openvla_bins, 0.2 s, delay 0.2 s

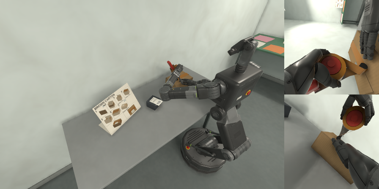R 499 -79 1559, -27 51 82, -71 -68 19, 29, tips 55 104 74, 27 143 97, 4 154 102, -18 146 97, -40 123 85. L 379 -259 1501, -15 -9 99, -77 63 -6, 96, tips 15 5 124, 21 -114 120, 4 -111 123, -13 -108 121, -28 -105 102. Base. Camera 1876, -8 -74 -67

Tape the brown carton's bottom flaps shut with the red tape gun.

128 128 128 128 128 128 75 128 128 128 128 128 128 128 128 127 128 128 128 128 128 128 121 131 125 132 131 125 232 128 128 128 128 128 128 128 128 128 128 128 128 128 128 128 128 128 128
